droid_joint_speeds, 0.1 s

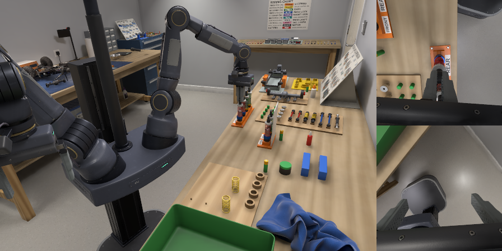R joints -26 -12 -34 100 -26 87 16, 310 -378 255, 0 1 -100, -39 -92 -1, 110. L joints 24 -1 -30 104 -13 62 -130, 233 522 140, 0 -1 -100, -99 -16 0, 7. Torso joints 504. Base. Camera 854 -449 589, -64 62 -45, 72 69 -7

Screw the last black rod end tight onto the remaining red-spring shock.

[0.00, 0.00, 0.00, 0.00, 0.00, 0.00, 0.00, 0.00, 0.00, 0.00, 0.00, 0.00, 0.00, 0.00, 0.00, 0.76, 0.000, 0.000, 0.000, 0.00]
